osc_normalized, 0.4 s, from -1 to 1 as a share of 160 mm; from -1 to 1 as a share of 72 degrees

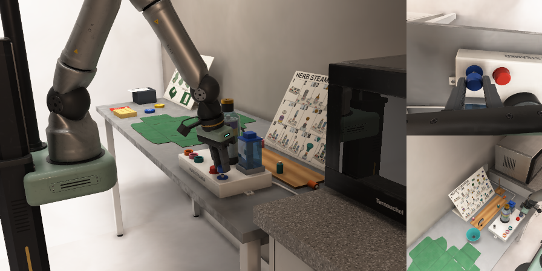R 392 -233 82, 20 3 -98, -16 99 -1, 27. Base. Camera -117 -1217 491, 40 87 -28, 90 -43 -4

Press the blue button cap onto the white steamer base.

[-0.003, 0.006, -0.060, -0.046, -0.013, 0.000, 0.73, 0.000, 0.000, 0.000]
